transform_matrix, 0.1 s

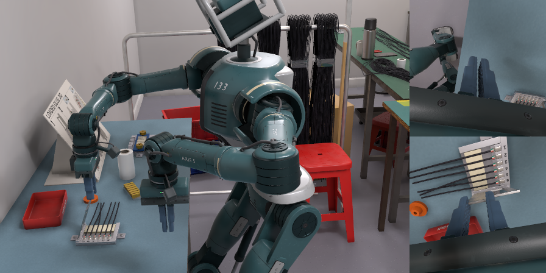R 495 -14 912, 1 0 -100, 30 95 0, 24. L 339 266 932, -1 0 -100, 96 -30 -1, 5. Base. Camera 542 1271 1598, -27 -88 -39, -95 31 -4
right matrix: -0.955 0.297 0.015 0.495 0.297 0.955 -0.002 -0.014 -0.015 0.002 -1.000 0.912; gripper: 0.024
left matrix: 0.295 0.955 -0.006 0.339 0.955 -0.295 0.004 0.266 0.002 -0.007 -1.000 0.932; gripper: 0.005
base: 0.000 0.000 0.000

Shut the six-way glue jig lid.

right matrix: -0.955 0.297 0.009 0.464 0.297 0.955 0.002 -0.004 -0.008 0.004 -1.000 0.892; gripper: 0.021
left matrix: 0.295 0.955 -0.005 0.339 0.955 -0.295 0.005 0.266 0.003 -0.007 -1.000 0.933; gripper: 0.007
